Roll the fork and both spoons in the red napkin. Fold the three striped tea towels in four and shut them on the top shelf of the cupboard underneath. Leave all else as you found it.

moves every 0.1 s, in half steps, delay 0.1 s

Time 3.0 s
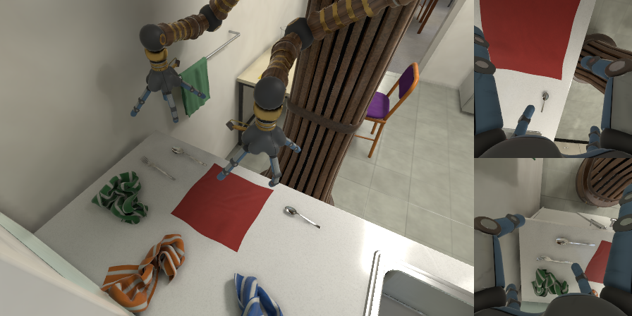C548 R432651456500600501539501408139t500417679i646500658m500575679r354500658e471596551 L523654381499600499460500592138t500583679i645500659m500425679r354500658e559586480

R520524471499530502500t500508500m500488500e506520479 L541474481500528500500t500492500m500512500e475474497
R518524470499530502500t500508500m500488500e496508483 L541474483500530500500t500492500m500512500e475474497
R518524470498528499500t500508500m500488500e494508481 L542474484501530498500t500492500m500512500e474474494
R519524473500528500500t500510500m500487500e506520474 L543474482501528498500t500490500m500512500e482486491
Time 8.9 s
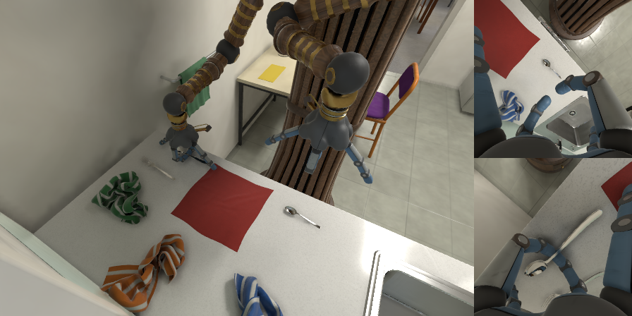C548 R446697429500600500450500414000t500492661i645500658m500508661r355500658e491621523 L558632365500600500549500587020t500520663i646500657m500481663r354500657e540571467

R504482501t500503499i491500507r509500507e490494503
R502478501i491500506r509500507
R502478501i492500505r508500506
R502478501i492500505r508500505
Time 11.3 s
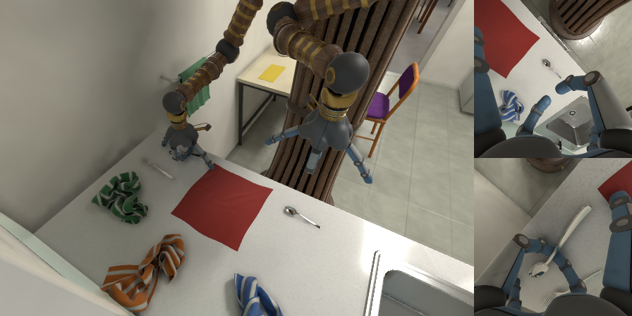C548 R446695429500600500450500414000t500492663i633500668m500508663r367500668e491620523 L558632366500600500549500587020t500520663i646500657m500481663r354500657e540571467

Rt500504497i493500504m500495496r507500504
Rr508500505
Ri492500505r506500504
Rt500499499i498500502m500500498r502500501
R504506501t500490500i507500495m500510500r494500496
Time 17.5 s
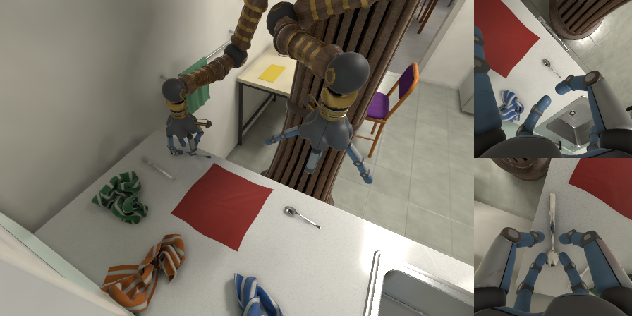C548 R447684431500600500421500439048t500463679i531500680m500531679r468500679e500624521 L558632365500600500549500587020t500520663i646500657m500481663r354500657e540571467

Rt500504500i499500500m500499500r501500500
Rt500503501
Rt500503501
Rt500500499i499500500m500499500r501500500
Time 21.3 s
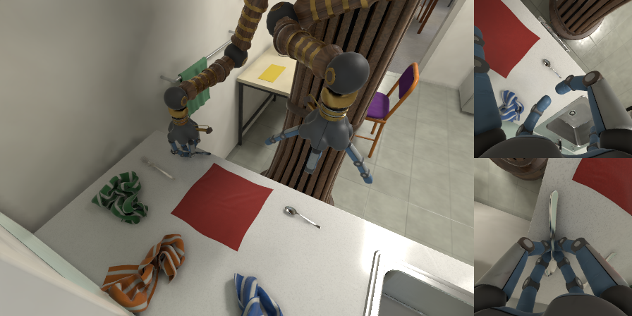C548 R447692431500600500421500439002t500488677i511500677m500510677r490500677e500624521 L558632365500600500549500587020t500520663i646500657m500481663r354500657e540571467

Ri496501500m500495500r504500500
Ri494501499r506501499
Rt500502499i496501498m500496498r504501498
Rt500507496i489501493m500489493r511501493
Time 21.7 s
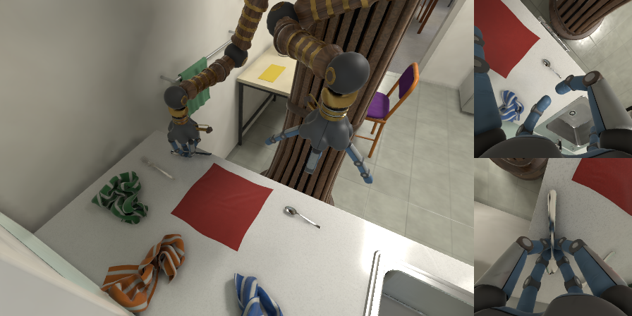C548 R447691431500600500421500439006t500484679i512499680m500510680r489499680e500624521 L558632366500600500549500587020t500520663i646500657m500481663r354500657e540571467

Rt500512494i483501489m500483489r517501489
Rt500512493i481501488m500480487r519501488
Rt500501500i497501499m500497499r503501499
Rt500504498i491502495m500490495r509501495
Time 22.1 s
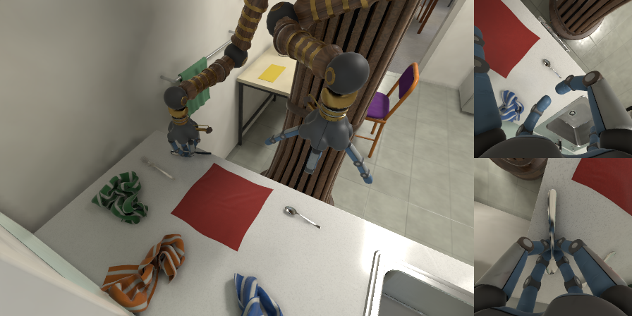C548 R447692431500600500421500439002t500487678i510498679m500509679r491499679e500624521 L558632365500600500549500587020t500520663i646500657m500481663r354500657e540571467

R504494501t500509495i484502490m500484490r516501490
R504488501t500511493i481502488m500481488r519501488
R502482501t500504501i495501500m500497500r501501500
R502482501m500499500
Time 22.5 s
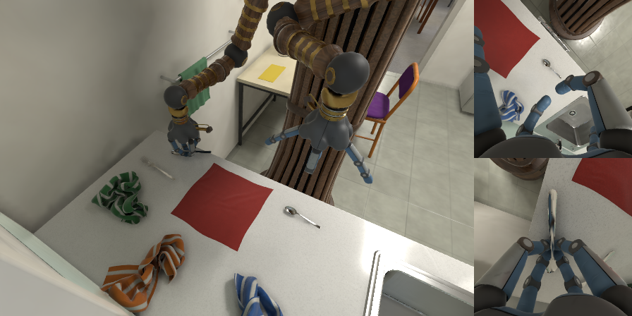C548 R447691431500600500421500439002t500487678i510499679m500509679r491499679e500624521 L558632366500600500549500587020t500520663i646500657m500481663r354500657e540571467

R504482501
R504482501t500506498m501495497r504501498
R502482501t500508495i487500493m501486493r512500494
R503488499t500513493i481500489m501480489r518500490
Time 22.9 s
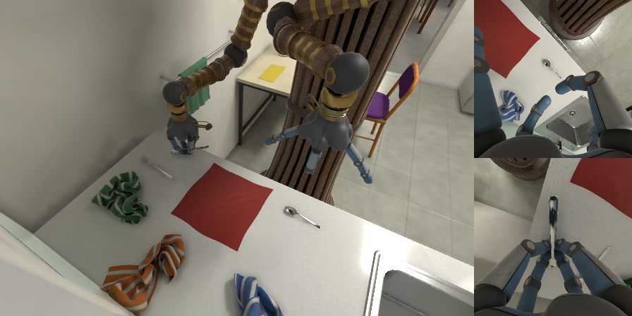C548 R447687431500600500421500439005t500487681i511500681m499512681r488500681e500624521 L558632365500600500549500587020t500520663i646500657m500481663r354500657e540571467

Rt500515490i477500485m501475485r522500486
R504498501t500512493i482500489m501481489r517500490
Rt500504497i492500495m501492495r506499496
Ri493499496m502492496
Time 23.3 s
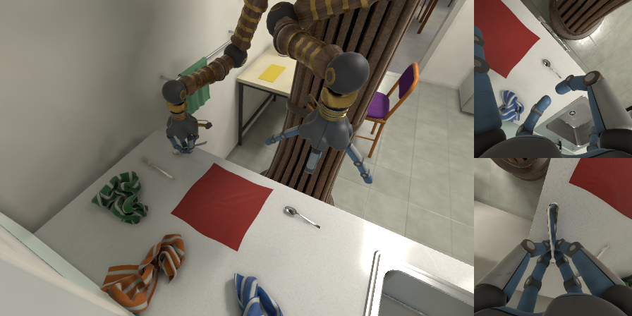C548 R447686431500600500421500439001t500489679i509500681m499510681r491500680e500624521 L558632365500600500549500587020t500520663i646500657m500481663r354500657e540571467

Rm502492495r506499496
Rm502492495r506499496
hold
Rt500505497
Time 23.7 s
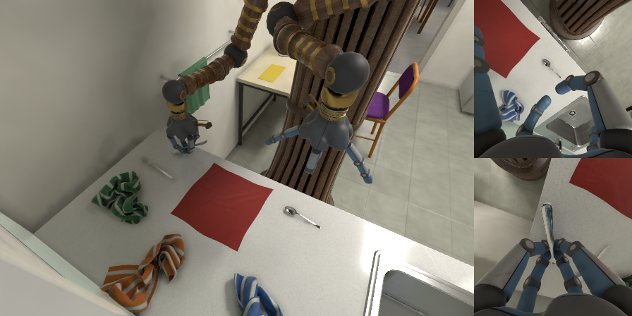C548 R447686431500600500421500439003t500487680i510499681m500510680r489499680e500624521 L558632366500600500549500587020t500520663i646500657m500481663r354500657e540571467

Ri492499495m502493496r506499497
R504502501
R502510501r506498497
R502516501i493499496
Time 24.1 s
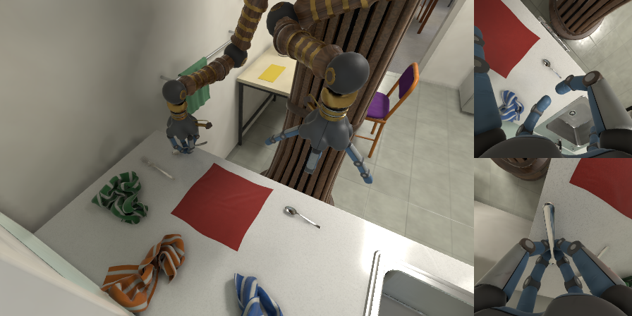C548 R447686431500600500421500439004t500487680i510499680m500510680r489499679e500624521 L558632365500600500549500587020t500520663i646500657m500481663r354500657e540571467

R502516501t500505497
R502516501t500507496i490499494m501490494r509499495
R503516499t500512494i482500490m501483490r516500491
R503512499t500515492i478500487m501479487r520500488
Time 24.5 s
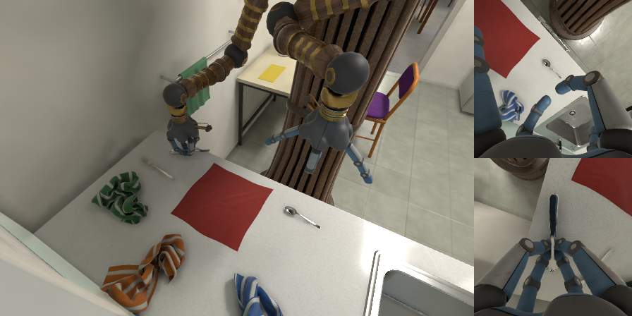C548 R447690432500600500421500439004t500487679i511499680m500510680r489499679e500625521 L558632365500600500549500587020t500520663i646500657m500481663r354500657e540571467

Rm501478488r520500488
hold
Rt500514492i479501487m501478488r520500488
R504502501m501478488r520501488
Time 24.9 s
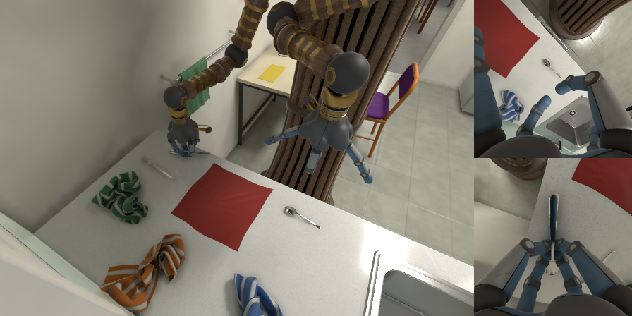C548 R447691431500600500421500439001t500488679i509498680m500509680r490499679e501625520 L558632366500600500549500587020t500520663i646500657m500481663r354500657e540571467

Rt500515492i478502487m500477488r521502488
Rm500478487
Rt500508496i489502493m500491493r511502494
Rt500501499i500501499m500502498r501501499
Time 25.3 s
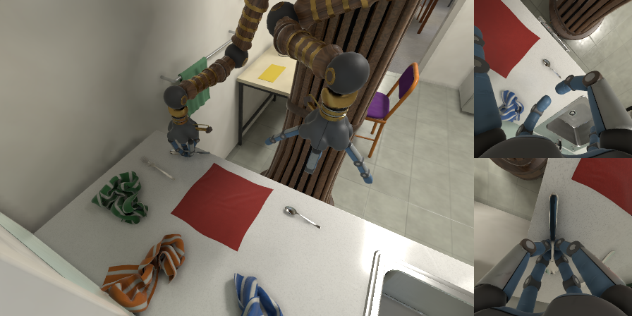C548 R447691431500600500421500439001t500488680i510498680m500508681r490498680e501625521 L558632366500600500549500587020t500520663i646500657m500481663r354500657e540571467

Rt500496499i505502498m500507498r495502499
R502502501t500490500i510501499m500511499r490501499
Rt500483501i516501499m500514499r485501499
Rt500481501i517500500m500516500r481501500
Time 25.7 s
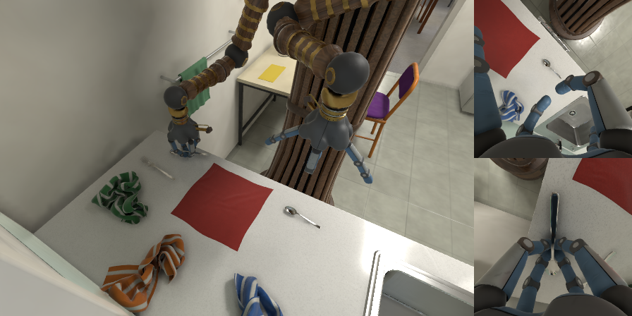C548 R447692431500600500421500439010t500485679i513500679m500514679r487500679e501625521 L558632366500600500549500587020t500520663i646500657m500481663r354500657e540571467

Rt500483499i512500500r487500500
Rt500487499r493500500
Rt500492499
Rt500502501r500500501
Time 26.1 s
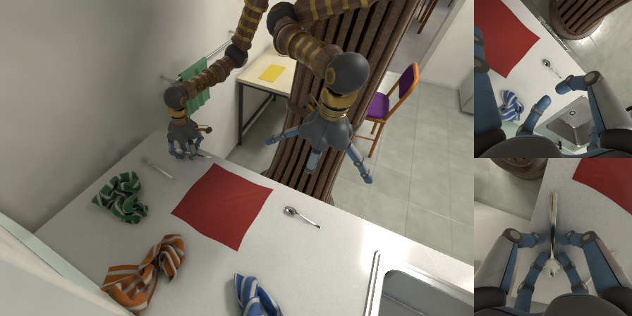C548 R447692431500600500421500439044t500465678i529500678m500528678r471500678e501625521 L558632365500600500549500587020t500520663i646500657m500481663r354500657e540571467

Rt500507501
hold
Rt500501500i498500500m500499500r502500500
Rt500504498i491500497m500492497r508500497
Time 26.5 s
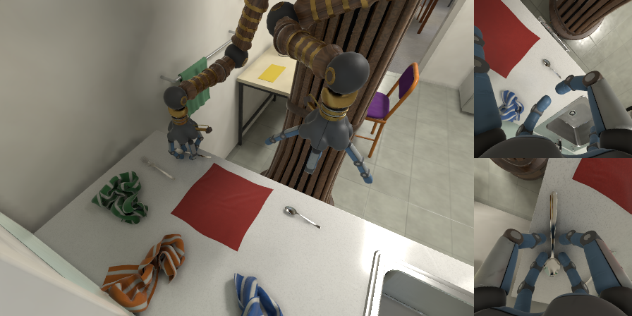C548 R447692431500600500421500439042t500468679i530500679m500530679r471500679e501625521 L558632366500600500549500587020t500520663i646500657m500481663r354500657e540571467

Rt500501500i500500501m500500501r499500500
Ri502500501m500502501
hold
hold
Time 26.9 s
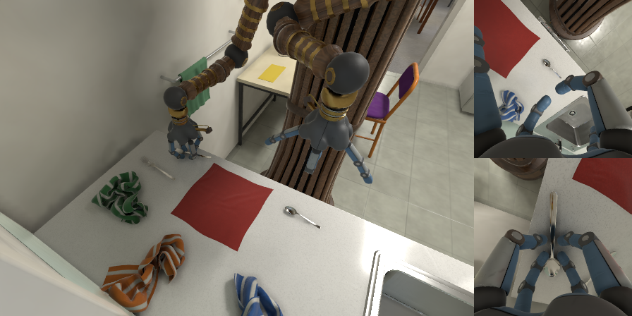C548 R447692431500600500421500439036t500471678i526500678m500526678r474500678e501625521 L558632365500600500549500587020t500520663i646500657m500481663r354500657e540571467

Ri502500500
Ri502500500m500502500
hold
Rm500502500
Rm500501500
Ri499500500m500500501
Rm500499500
R504492501
R504482501
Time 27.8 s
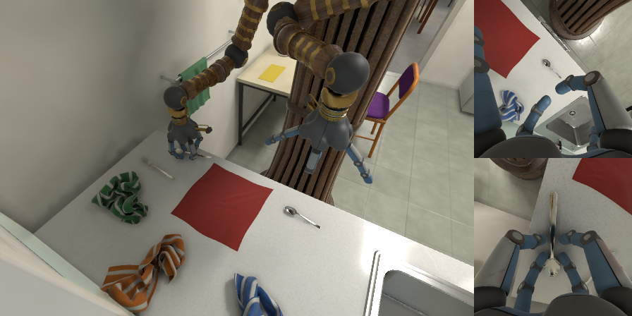C548 R447692431500600500421500439041t500470679i530500679m500530679r470500679e501625521 L558632366500600500549500587020t500520663i646500657m500481663r354500657e540571467

R504474500500496500500
R504470501500488500500
R502472501500480500500
R499478502500474500500
